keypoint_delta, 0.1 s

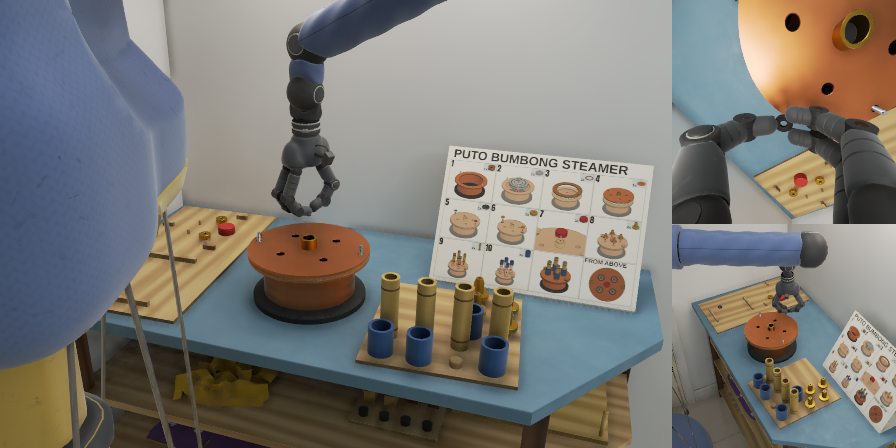R -62 557 1336, 0 100 0, -81 0 -59, 10, tips 0 -20 159, 15 11 160, -15 16 160. Base. Camera 696, 0 40 92, 100 0 0

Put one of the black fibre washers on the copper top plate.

R534492462494500489507500507t500503498i500498499m500497499 B500500500
